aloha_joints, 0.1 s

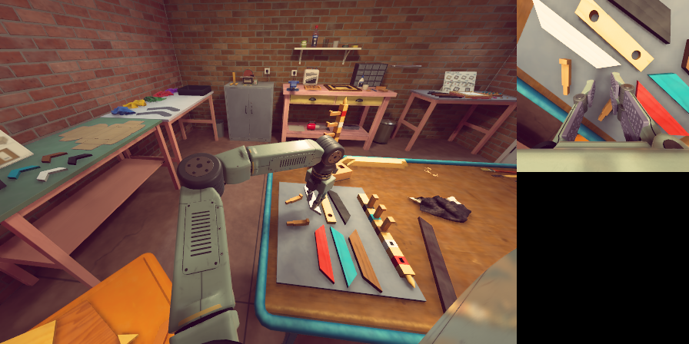R joints 7 103 90 94 84 84 -18, 557 -464 90, 10 -11 -99, -99 -10 -9, 25. Torso joints 611. Base. Head -29 36. Camera 233 -42 577, 71 -39 -58, -48 -88 0
[0.124, 1.804, 1.573, 1.648, 1.463, 1.468, -0.307, 0.21, 0.611, 0.000, 0.000, 0.000, -0.498, 0.622]

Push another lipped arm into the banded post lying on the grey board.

[0.205, 1.798, 1.616, 1.408, 1.398, 1.597, -0.071, 0.21, 0.611, 0.000, 0.000, 0.000, -0.496, 0.622]
